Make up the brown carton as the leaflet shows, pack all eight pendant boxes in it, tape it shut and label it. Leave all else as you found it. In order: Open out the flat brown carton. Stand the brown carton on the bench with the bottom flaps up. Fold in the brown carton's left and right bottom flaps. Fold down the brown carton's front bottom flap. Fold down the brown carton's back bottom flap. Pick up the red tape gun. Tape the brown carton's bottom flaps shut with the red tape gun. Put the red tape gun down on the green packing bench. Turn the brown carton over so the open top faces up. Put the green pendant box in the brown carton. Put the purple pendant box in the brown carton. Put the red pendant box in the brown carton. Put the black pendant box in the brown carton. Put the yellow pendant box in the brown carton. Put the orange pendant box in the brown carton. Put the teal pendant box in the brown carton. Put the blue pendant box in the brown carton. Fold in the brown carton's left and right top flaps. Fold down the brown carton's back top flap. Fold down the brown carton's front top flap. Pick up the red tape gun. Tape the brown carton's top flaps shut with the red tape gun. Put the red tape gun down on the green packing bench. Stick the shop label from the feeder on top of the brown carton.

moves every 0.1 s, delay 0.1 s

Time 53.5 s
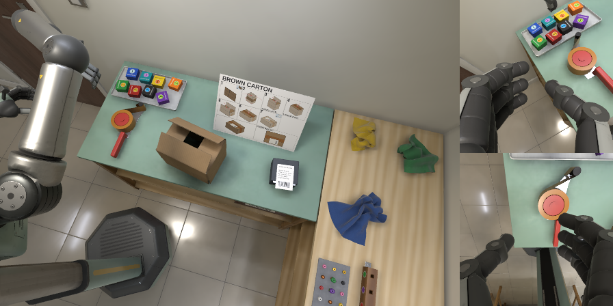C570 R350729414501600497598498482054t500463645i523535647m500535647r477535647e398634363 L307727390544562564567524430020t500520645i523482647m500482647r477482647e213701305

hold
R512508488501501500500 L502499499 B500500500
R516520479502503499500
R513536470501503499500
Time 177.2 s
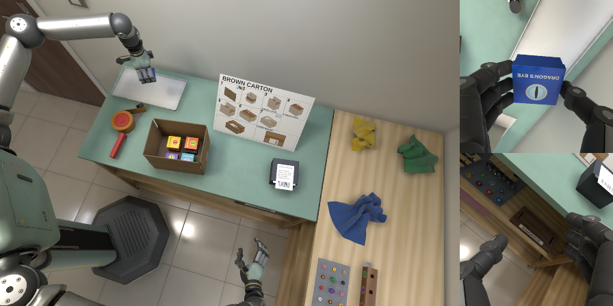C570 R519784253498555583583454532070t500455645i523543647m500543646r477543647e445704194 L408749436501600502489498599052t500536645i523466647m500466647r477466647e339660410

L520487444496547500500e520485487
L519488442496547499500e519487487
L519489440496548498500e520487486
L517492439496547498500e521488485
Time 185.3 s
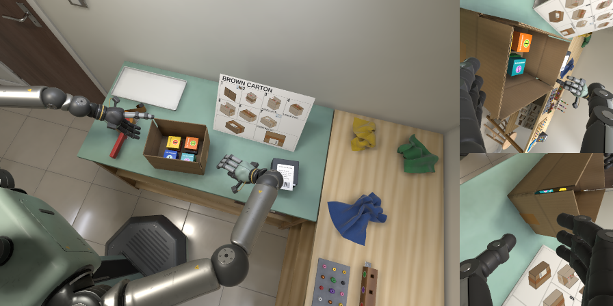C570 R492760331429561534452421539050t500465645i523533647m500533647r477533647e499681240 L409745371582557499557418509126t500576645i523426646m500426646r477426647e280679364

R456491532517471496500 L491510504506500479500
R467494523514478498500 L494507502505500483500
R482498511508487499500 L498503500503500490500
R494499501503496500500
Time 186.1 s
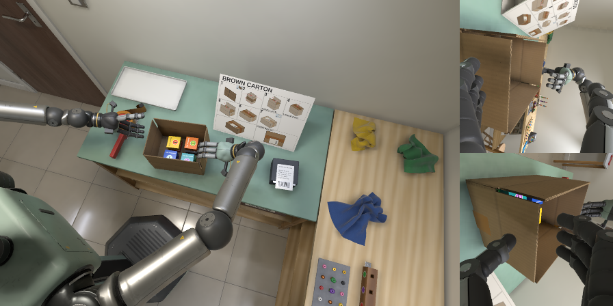C570 R474757344421558518440420496050t500465645i523533647m500533647r477533647e488680261 L406749373595530503530405501126t500576645i523426646m500426646r477426647e273686359

R501500499
L501499499
R501500498
L501499498
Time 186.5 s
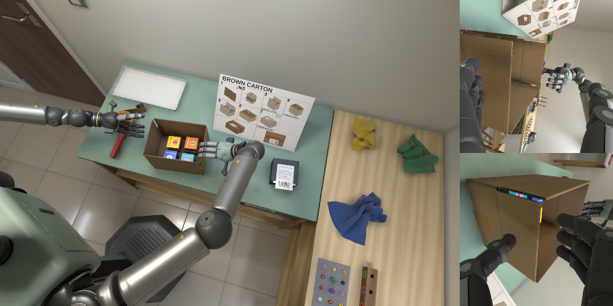C570 R475757344421558518440420496050t500465645i523533647m500533647r477533647e488680262 L406749373595530503530405501126t500576645i523426646m500426646r477426647e273686359

R500499498
hold
R494499499 L505499499
R484499502501501500500 L515499501500501500500
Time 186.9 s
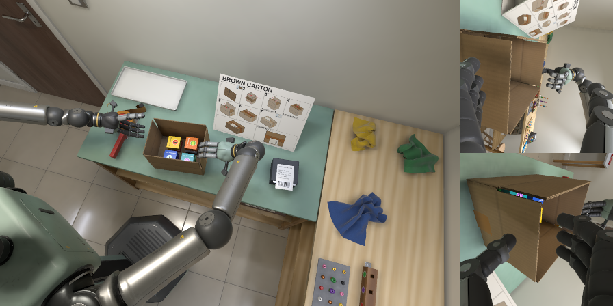C570 R474757344421558518440420496050t500465645i523533647m500533647r477533647e488680262 L406749373595530503530405501126t500576645i523426646m500426646r477426647e273686359

R479499503500501499500 L521499501500502501500
R481499502500500498500 L521499499501501502500
R487499500500500498500 L513498498501500502500
R493499499 L506498497
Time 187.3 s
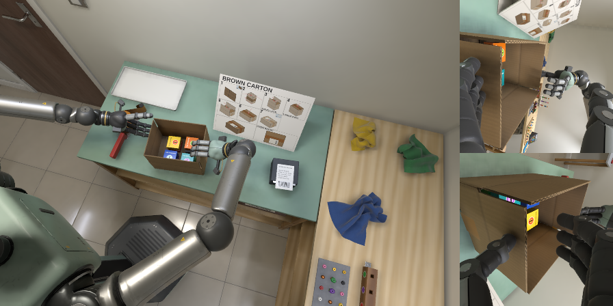C570 R466757346422560518439421496050t500465645i523533647m500533647r477533647e489678260 L414749374595532501532405500126t500576645i523426646m500426646r477425646e280686364

R497499498 L501498498500500500500
R498499498500500500500 Lr500502501
Rt500501500
hold
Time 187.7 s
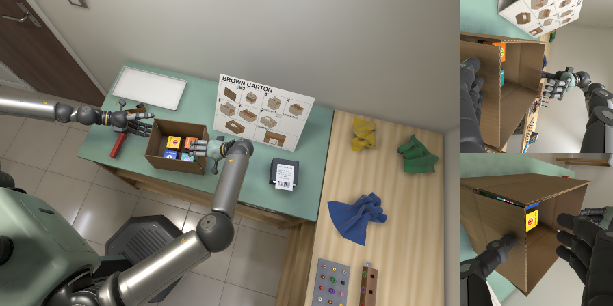C570 R465757346423561518438422497051t500464645i523533647m500533647r477533647e489678260 L415749374595533501533405500126t500576645i523426646m500426646r477424646e281686364

R495502499499500498500t500500501i500496500m500496500r500497500 L507500498500500502500r500503501
R487506501498500494500i500493500m500493500r500493500e497491507 L518502497500501507500
R480512503498500490500t500499500i500490500m500490500r500490500 L529506496500502513500r500503501
R476517504497500487500t500499500i500489500m500489500r500489500 L536513496500502519500r500504502
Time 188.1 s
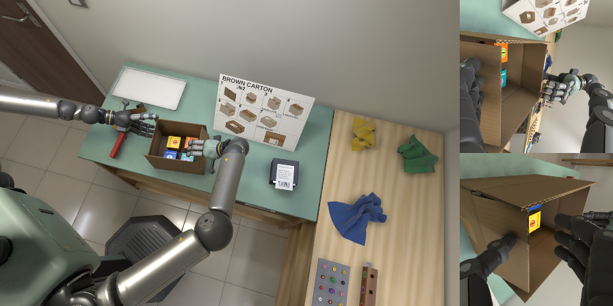C570 R462759347427566517433426498046t500465645i523529647m500529647r477529647e489675260 L419750373592540500540408500126t500576645i523426646m500426646r477425646e284685366

R476522504496500485500t500505499i500499499m500498499r500499499 L538519496500502523500
R478527503496500483500t500517497i500495498m500495498r500495498e485496519 L536525496501502526500
R485528502496500483500t500529491i500489496m500489496r500489496e487502518 L530527497501501526500
R490526501497500485500t500533487i500484495m500484495r500484495e487505517 L523526498502500524500r500503501
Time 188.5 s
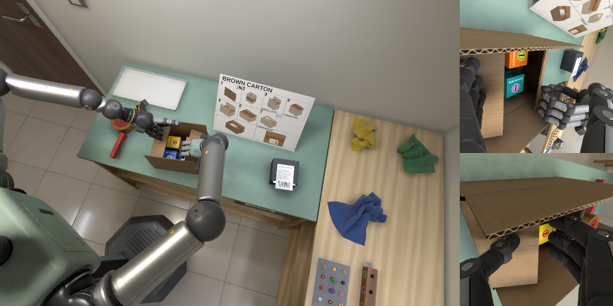C570 R454769349445582513417444502030t500473643i523521645m500521646r477521645e484670266 L434760372571570496570428497126t500576645i523426646m500426646r477426647e309677375

R494521499497500488500t500527488i500485495m500485495r500485495e488506515 L516521498502500519500
R496515498498500491500t500516494i500488497m500488497r500489497e491507511 L510515498502500514500
R499508499499500494500t500505500i500493499m500494499r500495500e493505508 L507512498502501512500
Rt500483510i500512506m500508504r500512506 L507512498503501514500
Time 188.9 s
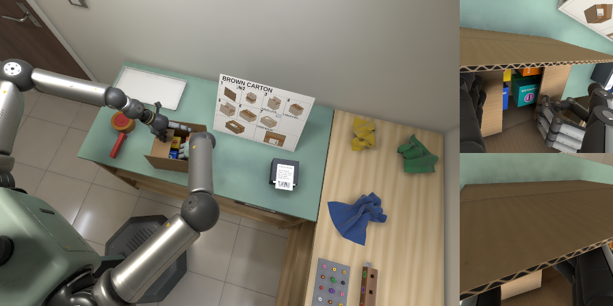C570 R452777349459591510409458504000t500500634i523506641m500510643r477505640e480672272 L439768372550587497587450496126t500576645i523426646m500426647r477427647e333671376

R501502499500500499500t500481510i500517507 L508514498504500516500r500502501
Ri500519507 L509515498505500518500
Rt500486506i500507502 L508516498505500519500r500501500
Rt500488504i500499499 L506517498505500520500r500501500
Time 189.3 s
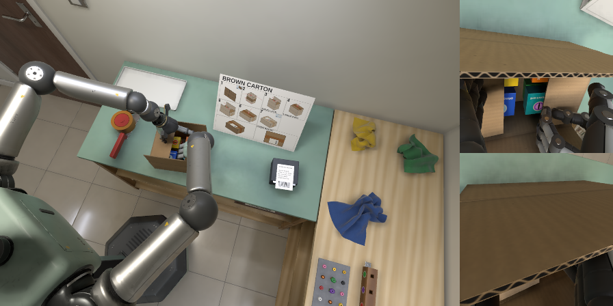C570 R452777349460591510409460504012t500488642i523522648m500517646r477517646e479672273 L442773371526597501596474493126t500576645i523426646m500426647r477427647e353669372

Rt500488504i500496498 L504515498504500517500
Rt500489503 L503512498504500513500r500500501
R513487495499503501500t500490503 L501508498503500508500
R537464490497507504500t500491503i500499500 L499504499501500504500r500501500
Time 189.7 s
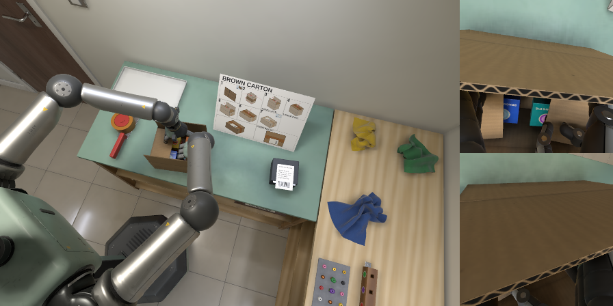C570 R452777349460591510409459504019t500481645i523519646m500518646r477518646e479672273 L444779371503600507600498492126t500576645i523426646m500426647r477426647e375670361

R546458486496513508500t500494502
R536470484494519512500t500503499
R526484484493522514500t500505498 Lt500499500r500500501
R523488486493523514500t500506498 Lr500500501
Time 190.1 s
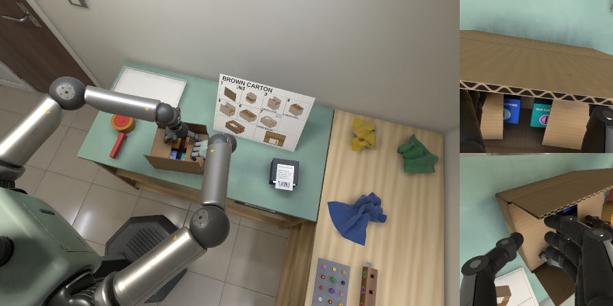C570 R469763343451586513419449528025t500475646i523518646m500518646r477518646e486668263 L444779371501600507600500492126t500576645i523426646m500426647r477427646e378670359

R518489486492522513500
R510491486492522513500
R504492487493523514500 Lr500501499
R503492487493523514500
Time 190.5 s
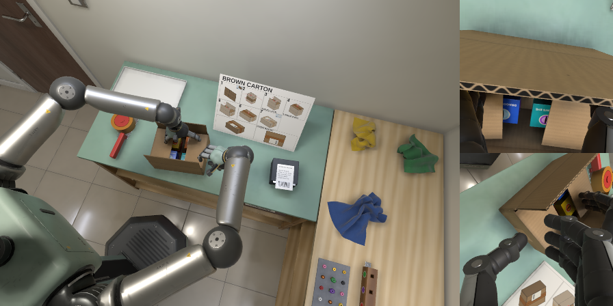C570 R476758337440577523445440559020t500480645i523518646m500518646r477518646e494673251 L444779371501600507600500492126t500576644i523426646m500426647r477426647e378670359

R502492487493522513500 Lt500499501
R500493488493522513500
R499493488492523514500 Lt500498501r500500501
R498493489493522514500
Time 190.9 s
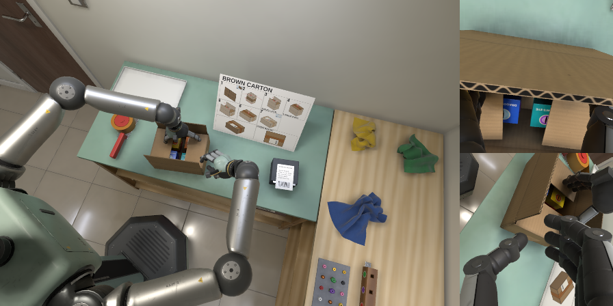C570 R477755332436567537482440578020t500480645i523518646m500518646r477518646e500681235 L444779371501600507600499492126t500576645i523426646m500426647r477426646e377670360

R492494489493523514500
R482495490493523513500
R475496492493523513500
R472497493493523514500e498513467 Lr500501500
